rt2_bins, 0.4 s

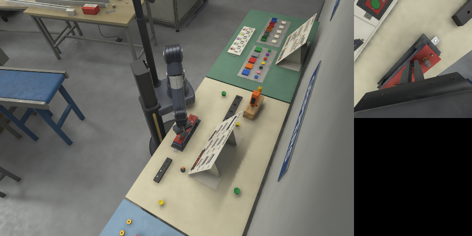R -52 -346 80, 0 -2 -100, -99 -13 0, 10. Base. Camera -299 -1100 1356, 17 57 -81, 92 -39 -9

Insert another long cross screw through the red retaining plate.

0 128 128 128 128 128 128 197 128 128 128
